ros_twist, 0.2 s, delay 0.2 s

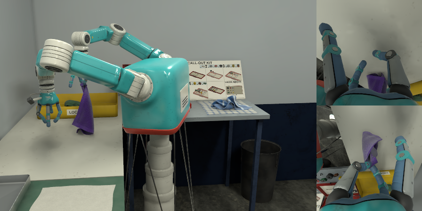R 372 45 264, -1 0 -100, 87 -49 -1, 0, tips 0 0 121, 76 0 122, 0 10 121, -76 0 122. L 405 303 150, -1 -1 -100, 87 49 -1, 24, tips 0 19 123, 92 0 112, 0 -19 123, -95 0 109. Base. Camera -384 1455 573, 25 -93 -26, -97 -26 0

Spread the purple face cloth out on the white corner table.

right_twist: {linear: {x: -0.048, y: 0.072, z: -0.015}, angular: {x: 0.03, y: 0.03, z: 0.40}}
right_gripper: {position: 0.000}
right_thumb: {thumb_x: 0.000, thumb_y: 0.000, thumb_z: 0.000}
right_index: {index_x: 0.000, index_y: 0.000, index_z: 0.000}
right_middle: {middle_x: 0.000, middle_y: 0.000, middle_z: 0.000}
right_ring: {ring_x: 0.000, ring_y: 0.000, ring_z: 0.000}
left_twist: {linear: {x: 0.000, y: 0.000, z: 0.000}, angular: {x: 0.00, y: 0.00, z: 0.00}}
left_gripper: {position: 0.024}
left_thumb: {thumb_x: 0.000, thumb_y: 0.000, thumb_z: 0.000}
left_index: {index_x: 0.000, index_y: 0.000, index_z: 0.000}
left_middle: {middle_x: 0.000, middle_y: 0.000, middle_z: 0.000}
left_ring: {ring_x: 0.000, ring_y: 0.000, ring_z: 0.000}
cmd_vel: {linear: {x: 0.000, y: 0.000}, angular: {z: 0.00}}
